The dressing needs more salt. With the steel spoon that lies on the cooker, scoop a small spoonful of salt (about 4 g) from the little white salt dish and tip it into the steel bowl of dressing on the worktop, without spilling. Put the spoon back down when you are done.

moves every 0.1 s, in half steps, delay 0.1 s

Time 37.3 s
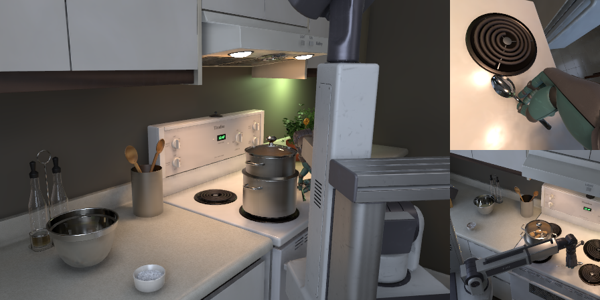C512 R580628632458590505591542501002t515539621i524556621m506555623r491531578l482532570e578574601

Ri499494498m499495497r501499496
R501494502t501511496m499494497r501499496l502499496
R501486502m500495498r500499496l501499496
R501472502r500499496l501499496
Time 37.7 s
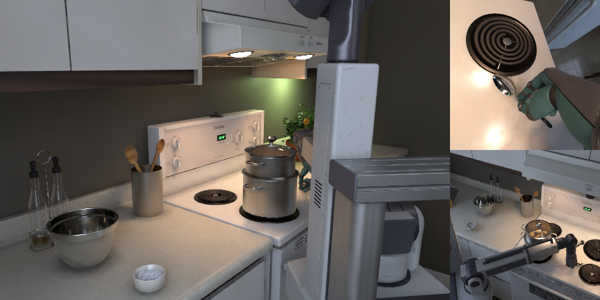C512 R580626632458590505591542501000t515541621i524555621m506554622r492530573l483531564e578573601

R501460502t501509496r500499496l501500496
R501460502r500499496l501500497
R501468502r500499496l500500497
R500482500r500499496
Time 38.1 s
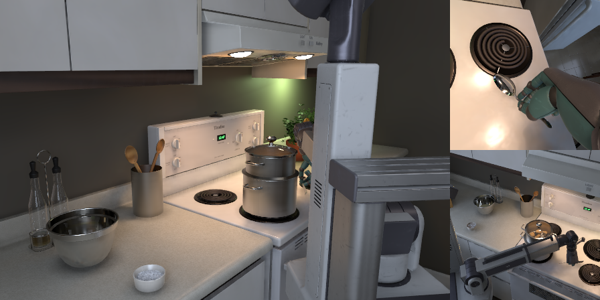C512 R580619632458591505591542501000t515541621i524555621m506554622r492529569l484530559e578567602

hold
Rr500500497l500501499
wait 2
R501492502r500501497
R501482504
